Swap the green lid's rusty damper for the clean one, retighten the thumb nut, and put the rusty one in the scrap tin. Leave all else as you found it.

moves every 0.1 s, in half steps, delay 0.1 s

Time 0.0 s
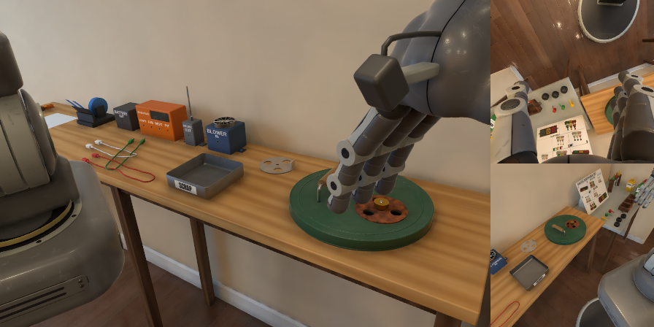C526 R539547310500600500452500588152t500408676i530590678m500590678r470590678e448442324

hold
Ri500503499r500503499
Ri500513494r500513494
Ri500520490r500520490
Ri500528483r500528483
Ri500522485r500522485
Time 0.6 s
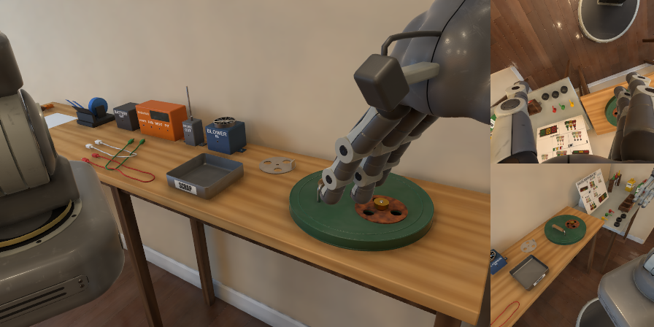C526 R539547310500600500452500588152t500408676i530610668m500590678r470610668e448442324

Ri500512491r500512491
Ri500506495r500506495
Ri500503497r500503497
Rt500501500m500499500
R501502509500510500500t500509500i500502498m500491500r500502498
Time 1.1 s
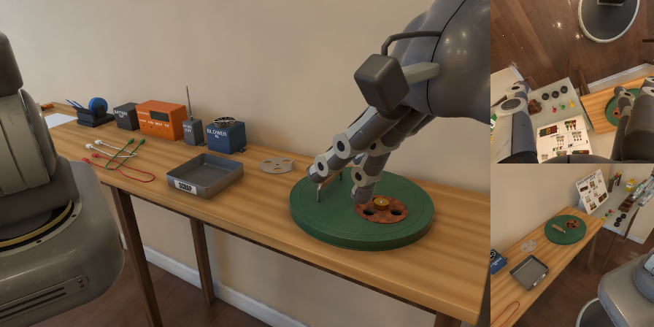C526 R539547310500600500452500588152t500408676i530622660m500590678r470622660e448442324

R504506522500528500500t500512500m500488500
R508508536500546500500t500511500m500489500
R510510547500560500500t500509499m500490499
R511514554500570500500t500507499m500489499
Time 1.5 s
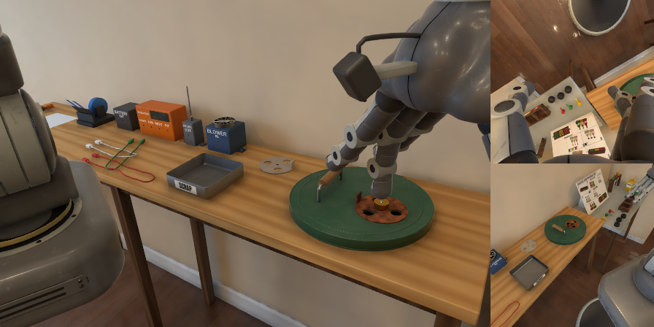C526 R541548315500600500476500597134t500419676i530622660m500577679r470622660e449442325

R511514558500574500500t500507499m500489499
R511514558500574500500t500507500m500488500
R511514558500574500500t500507500m500487500
R512514556501574498500t500508500m500487500
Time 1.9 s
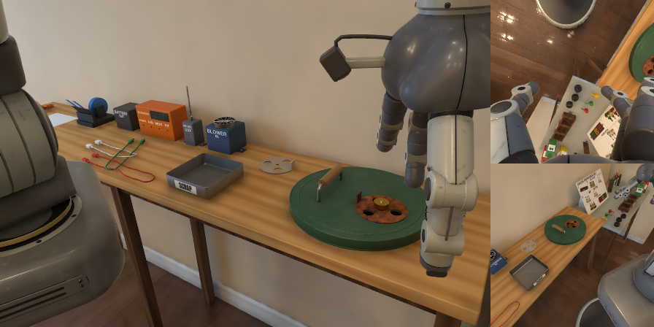C526 R544552329499600500539501592109t500428676i530622660m500561678r470622660e454443328

R512512556501572498500t500509500m500488500
R511512558501572498500t500509500m500488500
R511512558500574500500t500509500m500488500e519506506
R512514556500574500500t500509500m500488500
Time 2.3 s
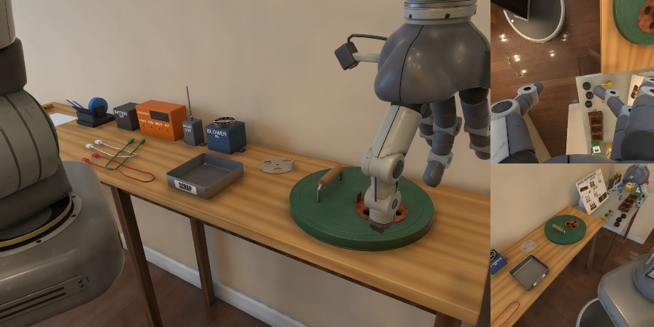C526 R546555342500600499583501556085t500437676i530622660m500546678r470622660e458444331

R512514556503574499500t500510500m500488500
R509514557503574499500t500510500m500490500
R509514557500574500500t500510500m500495500
R511514558500574500500t500511500m500497500
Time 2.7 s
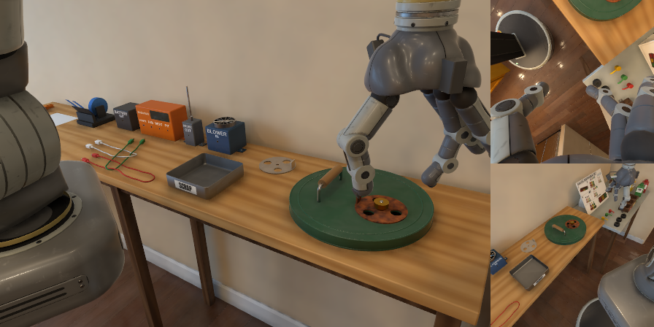C526 R549558355499600500600501502063t500448676i530622660m500534678r470622660e463446334

R514512557501574498500t500512500
R512512556501572498500t500512500
R509514557501572498500t500503500
R511514558501574498500t500507498i500501499m500486497r500501499
